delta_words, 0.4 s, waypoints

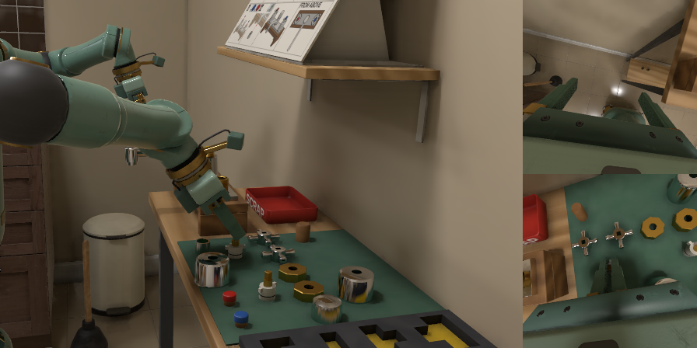R -28 338 915, 55 82 18, 30 0 -95, 7. L -278 266 1475, 33 94 10, 29 0 -96, 110. Base. Camera 385, 1 25 97, 100 -4 0

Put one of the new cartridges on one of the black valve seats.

R up 11 tipaway 0 close 7 L right 0 B500500500
